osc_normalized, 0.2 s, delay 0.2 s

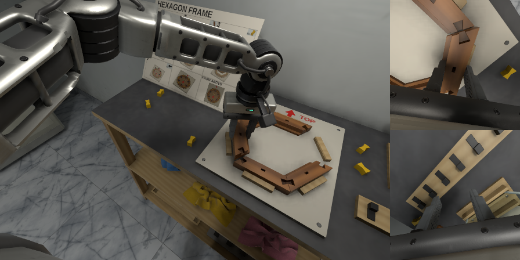R 330 -472 91, 1 1 -100, 78 62 1, 52. L 463 -20 66, 0 0 -100, -17 98 0, 33. Base. Camera 116 19 443, 65 16 -74, 25 -97 0

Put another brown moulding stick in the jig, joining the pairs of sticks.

[0.020, -0.291, 0.000, 0.008, -0.001, 0.185, 0.05, 0.000, 0.000, 0.000, 0.000, 0.000, 0.000, 0.58, 0.000, 0.000, 0.000]
